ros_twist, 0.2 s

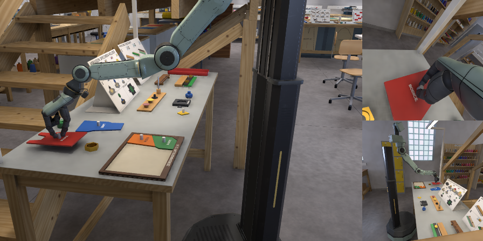R 781 -4 54, 0 0 -100, 97 26 0, 2, tips 20 40 148, 22 68 150, 8 54 76, -14 51 68. Base. Camera 473 1267 585, -14 -92 -36, -99 15 0

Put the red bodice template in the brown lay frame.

twist: {linear: {x: -0.001, y: 0.000, z: 0.012}, angular: {x: 0.00, y: 0.00, z: 0.00}}
gripper: {position: 0.000}
thumb: {thumb_x: 0.000, thumb_y: 0.000, thumb_z: 0.000}
index: {index_x: 0.000, index_y: 0.000, index_z: 0.000}
middle: {middle_x: 0.000, middle_y: 0.000, middle_z: 0.000}
ring: {ring_x: 0.000, ring_y: 0.000, ring_z: 0.000}
cmd_vel: {linear: {x: 0.000, y: 0.000}, angular: {z: 0.00}}
